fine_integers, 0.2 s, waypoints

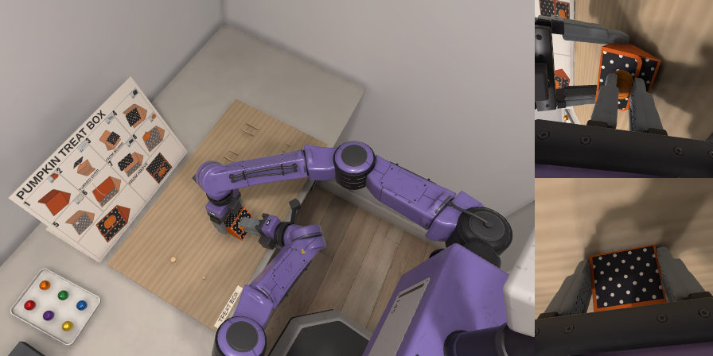R 577 -106 31, -21 -2 -98, 8 -100 0, 76. L 519 -110 49, 81 7 -58, -58 -7 -81, 18. Base. Camera 326 221 1074, 20 -42 -88, -83 -55 8
57719,-10556,3073,31151,1237,-3242,7562,51940,-11046,4943,-17242,15520,-8108,1813,0,0,0

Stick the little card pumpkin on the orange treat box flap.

57634,-10549,2998,31213,1200,-3244,6990,51774,-11158,4743,-17327,15582,-8025,1768,-25,0,12
